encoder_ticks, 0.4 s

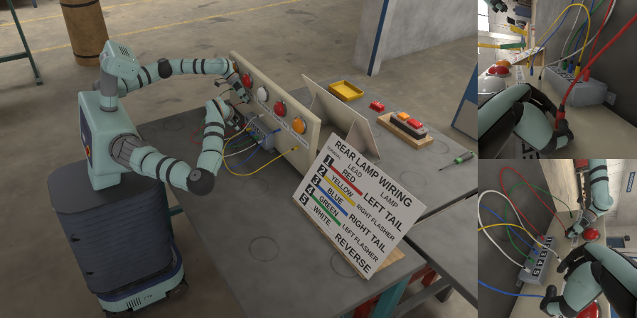R joints 69 85 -28 124 105 -76 2, 516 -232 201, 53 -21 -82, 37 93 0, 14, tips 14 21 90, 14 58 91, 6 37 62. L joints 98 40 -66 61 123 -58 -59, 701 30 121, 57 -8 -82, 15 99 0, 1, tips 18 -29 91, 15 -48 91, 6 -38 53. Torso joints 171. Base. Camera -64 -1341 1089, 35 68 -65, 89 -47 -1
2834,3017,1729,3455,3244,1184,2073,14,14,21,90,14,58,91,6,37,62,3158,2504,1292,2747,3446,1383,1374,1,18,-29,91,15,-48,91,6,-38,53,171,0,0,2048

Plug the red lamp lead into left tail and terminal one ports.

2834,3021,1732,3459,3246,1185,2075,13,14,21,91,14,58,91,6,37,62,3172,2524,1265,2780,3451,1405,1390,0,18,-28,91,15,-48,91,6,-38,53,170,0,0,2048
